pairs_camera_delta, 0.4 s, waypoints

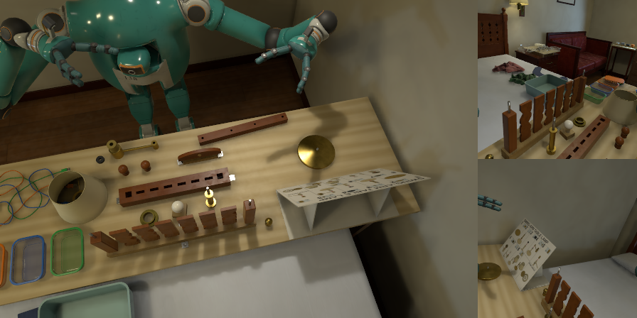R -362 -242 858, 92 38 -10, -34 66 -67, 126, tips 0 -75 146, 12 74 147, -12 74 147. L 121 -250 984, -63 73 -27, -78 -58 23, 126, tips 0 75 145, 12 -74 147, -12 -74 147. Base. Camera 1217, 0 -43 -90

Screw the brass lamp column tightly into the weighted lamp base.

R: position x=+0 y=+0 z=+0 | L: position x=-9 y=+12 z=+3 rotation rx=+4.9 ry=-1.1 rz=-0.3 grip=-11 thumb thumb_x=+0 thumb_y=-10 thumb_z=+0 index index_x=+0 index_y=+10 index_z=+0 middle middle_x=+0 middle_y=+10 middle_z=+0 | base forward=+0 left=+0 turn_left=+0.0
